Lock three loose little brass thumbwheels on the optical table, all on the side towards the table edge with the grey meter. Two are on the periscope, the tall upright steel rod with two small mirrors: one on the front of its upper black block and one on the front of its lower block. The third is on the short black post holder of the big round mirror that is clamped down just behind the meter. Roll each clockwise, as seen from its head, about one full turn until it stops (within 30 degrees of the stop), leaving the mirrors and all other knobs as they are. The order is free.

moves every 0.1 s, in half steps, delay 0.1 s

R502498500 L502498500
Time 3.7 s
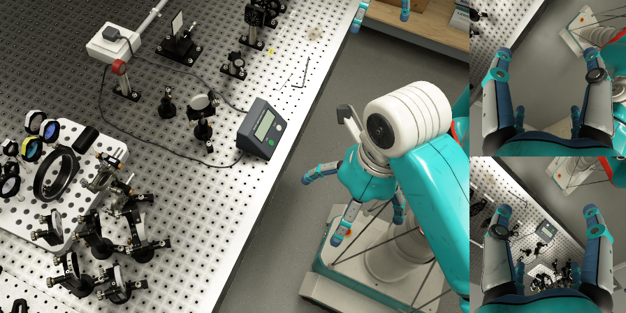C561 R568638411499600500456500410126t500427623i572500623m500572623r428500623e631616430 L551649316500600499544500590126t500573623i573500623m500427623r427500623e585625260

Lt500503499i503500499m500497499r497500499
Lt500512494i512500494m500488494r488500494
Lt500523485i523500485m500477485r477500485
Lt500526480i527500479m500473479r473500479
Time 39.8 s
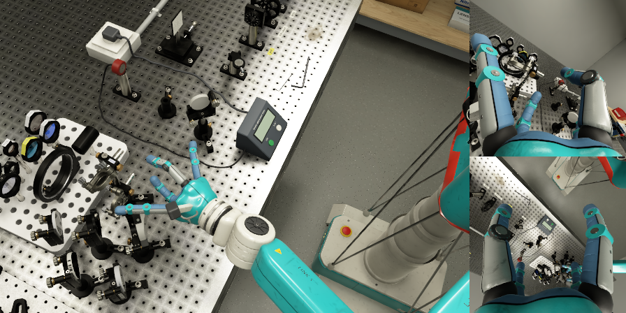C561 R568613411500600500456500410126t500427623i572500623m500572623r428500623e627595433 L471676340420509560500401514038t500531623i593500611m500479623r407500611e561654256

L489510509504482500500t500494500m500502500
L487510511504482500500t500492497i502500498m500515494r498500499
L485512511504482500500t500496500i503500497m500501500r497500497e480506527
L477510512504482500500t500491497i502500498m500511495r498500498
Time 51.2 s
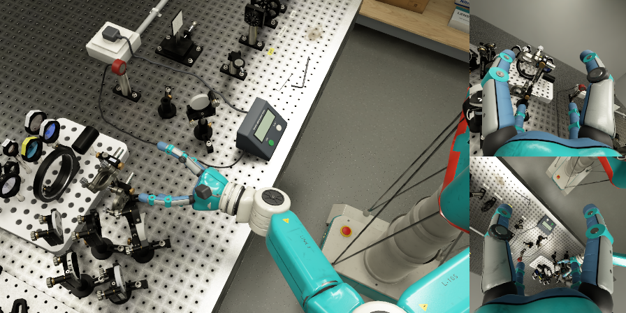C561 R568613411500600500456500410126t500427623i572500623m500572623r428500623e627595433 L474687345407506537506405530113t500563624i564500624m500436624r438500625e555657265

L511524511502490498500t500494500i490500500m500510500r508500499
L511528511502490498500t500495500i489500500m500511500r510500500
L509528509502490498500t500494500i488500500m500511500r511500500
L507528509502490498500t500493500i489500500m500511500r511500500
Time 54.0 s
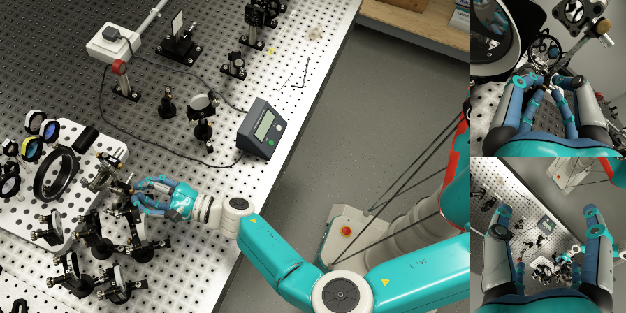C561 R568613411500600500456500410126t500427623i572500623m500572623r428500623e627595433 L459712347404505529497400509022t500518623i518500623m500482623r482500623e551677281

L485492507
L485494507
L492496503
L494494504
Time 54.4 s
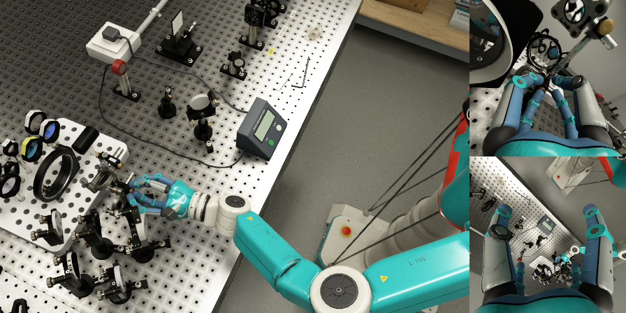C561 R568613411499600500456500410126t500427623i572500623m500572623r428500623e627595433 L456712348404506529497400509021t500518623i518500623m500483622r482500623e550678283

hold
hold
L504494498m500498502
L510496495
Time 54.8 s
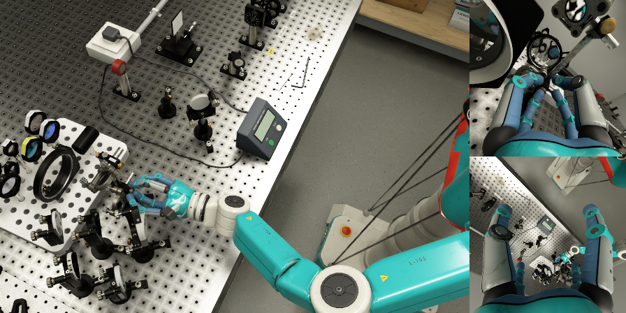C561 R568613411499600500456500410126t500427623i572500623m500572623r428500623e627595433 L457712348404506529497400509022t500518623i518500623m500482623r482500623e550677282

L508512495
L504522496
L496516502m500501499
L490506505
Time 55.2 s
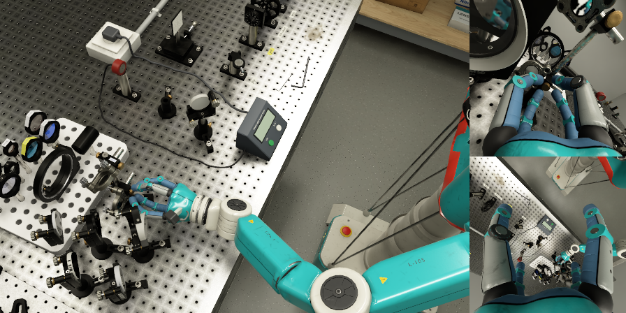C561 R568613411500600500456500410126t500427623i572500623m500572623r428500623e627595433 L457716347404505529497400509023t500518623i518500623m500481624r482500623e551680283

L488500505
L492498505
L496496502
hold
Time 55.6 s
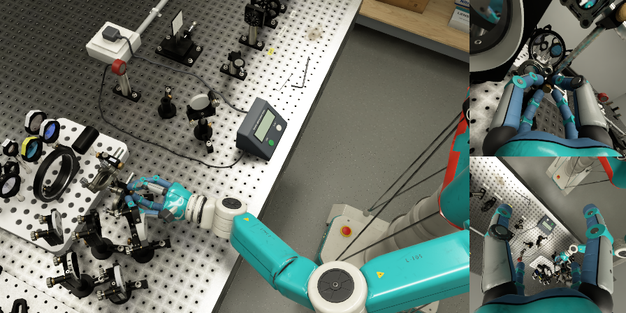C561 R568613411500600500456500410126t500427623i572500623m500572623r428500623e627595433 L455716349404505529497400509022t500518623i518500623m500482623r482500623e551680285

hold
Lt500495500i496500500m500504500r504500500
L500498500i495500500r505500500
Lt500495500i495500500m500505500r505500500
Lt500498499i497500499m500503499r503500499
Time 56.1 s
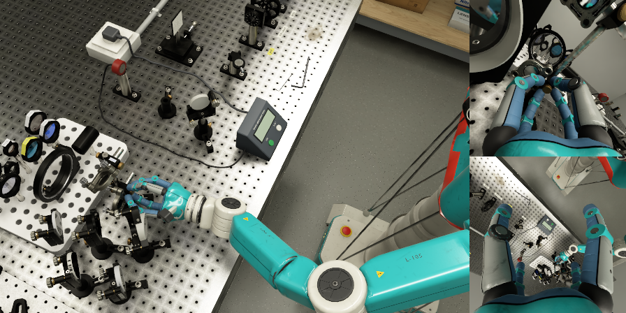C561 R568613411500600500456500410126t500427623i572500623m500572623r428500623e627595433 L454716349404505529497400509015t500513623i514500623m500484624r486500624e550681286

Lt500495496i492500495m500508495r508500495
L502496498t500491494i487500491m500515491r515500491
Lt500490494i485500490m500518489r517500489
Lt500493496i488500493m500516491r515500491
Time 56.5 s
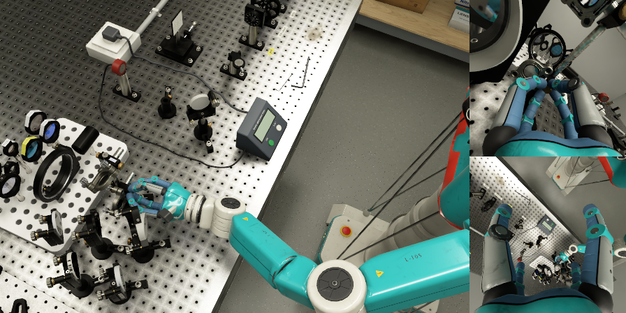C561 R568613411500600500456500410126t500427623i572500623m500572623r428500623e627595433 L454716349404505529497400509010t500509621i510500621m500486622r488500622e550681286

Lt500493496i487500492m500517490r517500490
Lr516500491
hold
L502498500
L502500500492500503500e495494508
L502500500459502513500t500495497i489500494m500515492r513500493
L502500500422504523500t500496497i491500495m500513493r511500494
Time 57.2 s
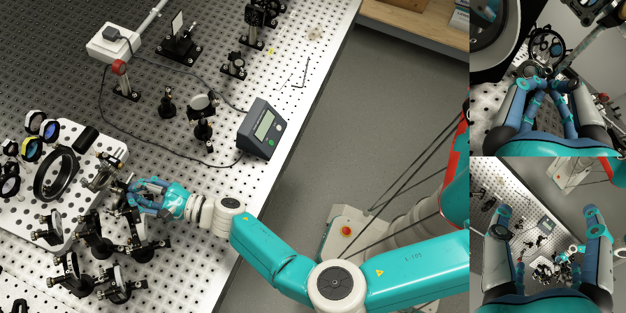C561 R568613411499600500456500410126t500427623i572500623m500572623r428500623e627595433 L454716349405505529502402522010t500509621i511500621m500486622r488500622e550679287

L502498500404504528500t500496498i492500496m500512494r510500495
L500498498400504529500t500495497i489500494m500514492r512500493
L500498496400504529500t500493497i487500493m500517491r515500492
L498500494400502529500t500493496i485500491m500520489r517500490
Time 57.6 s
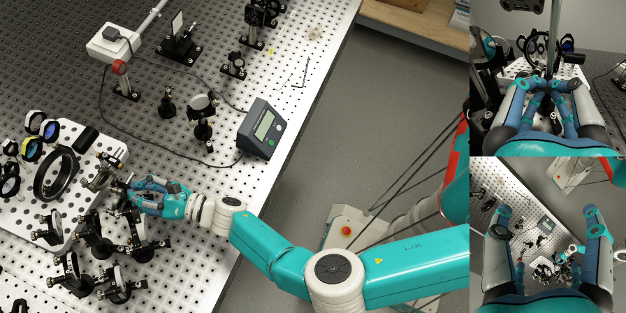C561 R568613411499600500456500410126t500427623i572500623m500572623r428500623e627595433 L455716350405505530520436575011t500508620i511500621m500484623r487500622e547673290

L498496494402504531500m500518490e488468523
L498496496402504531500
L498496496400504531500i486500492m500516491
L498494496400504529500t500492495r515500491
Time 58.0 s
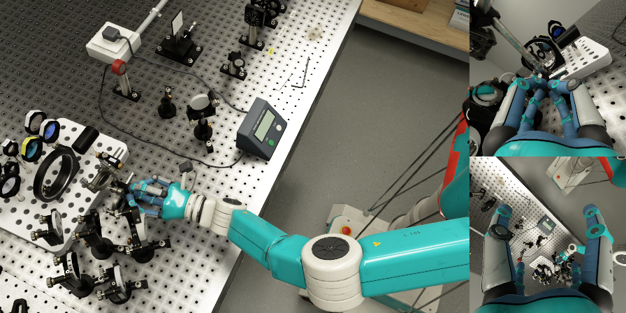C561 R568613411500600500456500410126t500427623i572500623m500572623r428500623e627596432 L455717349405505530530519593009t500509621i512500621m500486622r488500622e545667295

L500494496402504529500
L500494500406504528500i483501490m500512493r515501491
L500494500441502518500i483501490m500510495r515501492
Lt500487493i483502490r515502491
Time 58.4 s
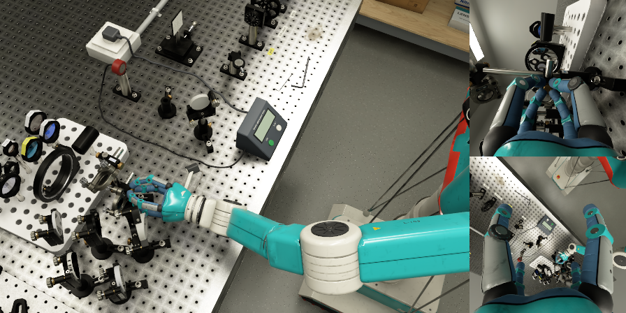C561 R568613411500600500456500410126t500427623i572500623m500572623r428500623e627595432 L455717349405505530524572565010t500512622i513500622m500488621r487500622e544662299

Li483502490m501509495r515502491
L498494500500498500500i483503490m501510495r515503491
Li483503490m501510495r515503491
Li483503490m501510495r515504491
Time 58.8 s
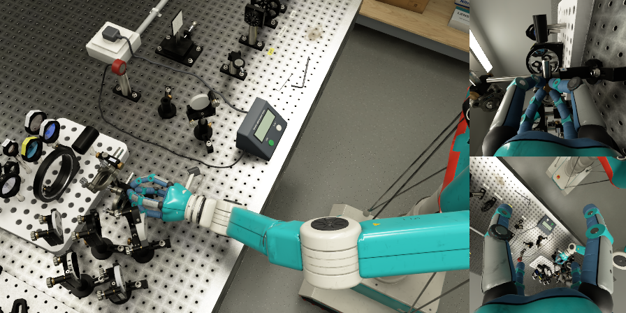C561 R568613411500600500456500410126t500427623i572500623m500572623r428500623e627595432 L455717349405505529523575562010t500511622i513500622m500488622r487500622e544662299

Lt500490494i487502492m501507496r512503493
Lt500497498i495501498m500503499r504501498
Lt500501500i501500500m500499500r499500500
Lt500502500i502500500m500498500r498500500
Lt500502500i502500500m500498500r498500500
L500494500
Li502500501
Li502500501
L500496500508500497500
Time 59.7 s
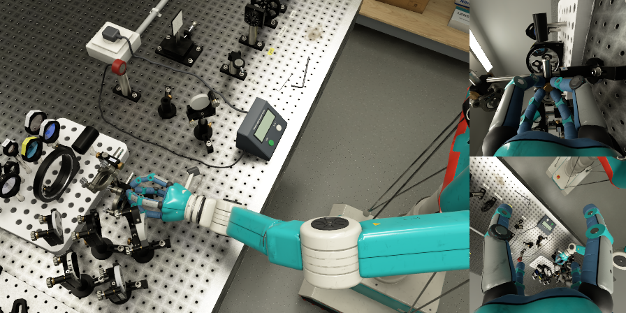C561 R568613411500600500456500410126t500427623i572500623m500572623r428500623e627595433 L454717349404505529523575562015t500514622i515500622m500486622r485500622e544662299

L502498500543498487500
L502498500580496477500
L502498500596496472500i499500500e505522480
L502498500600496471500
